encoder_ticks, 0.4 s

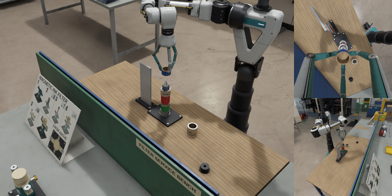R joints 91 71 -78 116 -85 101 116, 401 -292 1130, 0 0 -100, -32 95 0, 41, tips 0 -26 198, 23 15 199, -24 15 199. Torso joints 453. Base. Camera 1524 459 1968, -63 -49 -60, -61 79 -1
3085,2858,1157,3362,1085,3198,3373,41,0,-26,198,23,15,199,-24,15,199,453,0,0,2048

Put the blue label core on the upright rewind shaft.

3011,2868,1125,3376,1022,3121,3363,26,0,-3,191,-11,-5,185,10,-7,184,453,0,0,2048
